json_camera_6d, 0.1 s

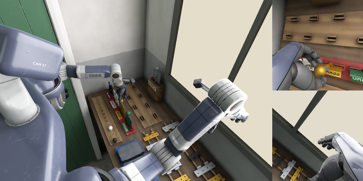R 314 120 607, 0 75 66, 83 -36 42, 96, tips 15 -12 123, 21 106 124, 4 106 125, -13 107 122, -28 104 102. L -95 62 1079, -16 93 32, -36 25 -90, 31, tips 15 -24 124, 24 -70 126, 6 -69 125, -10 -41 66, -21 -39 60. Base. Camera 1749, 0 -75 -66
{"right": {"position": [0.314, 0.120, 0.607], "rotation": [-0.554, -0.547, 0.627, 0.832, -0.364, 0.418], "gripper": 0.096, "thumb": [0.015, -0.012, 0.123], "index": [0.021, 0.106, 0.124], "middle": [0.004, 0.106, 0.125], "ring": [-0.013, 0.107, 0.122], "little": [-0.028, 0.104, 0.102]}, "left": {"position": [-0.095, 0.062, 1.079], "rotation": [0.919, 0.259, -0.298, -0.361, 0.246, -0.899], "gripper": 0.031, "thumb": [0.015, -0.024, 0.124], "index": [0.024, -0.070, 0.126], "middle": [0.006, -0.069, 0.125], "ring": [-0.010, -0.041, 0.066], "little": [-0.021, -0.039, 0.060]}, "base": [0.000, 0.000, 0.000]}

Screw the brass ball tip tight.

{"right": {"position": [0.314, 0.120, 0.607], "rotation": [-0.554, -0.548, 0.627, 0.832, -0.364, 0.418], "gripper": 0.096, "thumb": [0.015, -0.012, 0.123], "index": [0.021, 0.106, 0.124], "middle": [0.004, 0.106, 0.125], "ring": [-0.013, 0.107, 0.122], "little": [-0.028, 0.104, 0.102]}, "left": {"position": [-0.096, 0.062, 1.079], "rotation": [0.996, -0.062, 0.068, 0.083, 0.292, -0.953], "gripper": 0.031, "thumb": [0.015, -0.023, 0.124], "index": [0.023, -0.070, 0.125], "middle": [0.006, -0.069, 0.125], "ring": [-0.010, -0.041, 0.066], "little": [-0.021, -0.039, 0.060]}, "base": [0.000, 0.000, 0.000]}
